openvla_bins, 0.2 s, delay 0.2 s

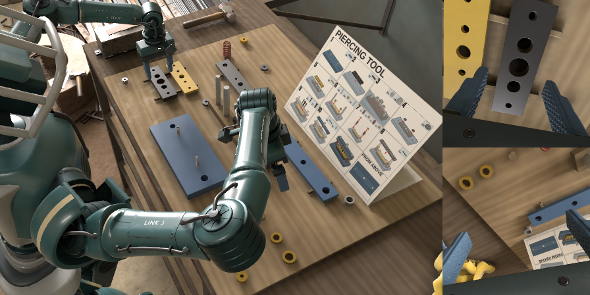R 123 40 1045, 26 58 77, -21 -75 63, 110. L -201 -249 1511, 1 65 76, -89 36 -29, 64. Base. Camera 1065, -1 -65 -76

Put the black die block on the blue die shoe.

128 128 128 128 128 128 255 128 134 133 128 128 128 148 128 128 128
